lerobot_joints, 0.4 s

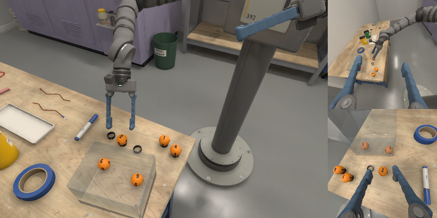R joints 74 50 -90 89 -117 44 -4, 691 -225 885, 53 37 -76, 58 -82 1, 64. L joints 65 43 -37 137 -124 86 -26, 428 23 1199, 37 -78 -51, -92 -22 -33, 124. Camera 953 166 1425, -56 -42 -72, -61 79 1
{"right_j1.pos": 74.5, "right_j2.pos": 50.1, "right_j3.pos": -89.6, "right_j4.pos": 89.2, "right_j5.pos": -117.2, "right_j6.pos": 44.5, "right_j7.pos": -3.7, "right_grip.pos": 52, "left_j1.pos": 64.6, "left_j2.pos": 42.7, "left_j3.pos": -36.6, "left_j4.pos": 136.9, "left_j5.pos": -124.3, "left_j6.pos": 85.5, "left_j7.pos": -26.1, "left_grip.pos": 100}

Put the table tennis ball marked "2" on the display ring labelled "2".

{"right_j1.pos": 78.6, "right_j2.pos": 56.1, "right_j3.pos": -88.5, "right_j4.pos": 96.9, "right_j5.pos": -116.2, "right_j6.pos": 50.0, "right_j7.pos": -4.6, "right_grip.pos": 52, "left_j1.pos": 64.7, "left_j2.pos": 42.7, "left_j3.pos": -36.7, "left_j4.pos": 136.9, "left_j5.pos": -124.4, "left_j6.pos": 85.6, "left_j7.pos": -26.1, "left_grip.pos": 100}
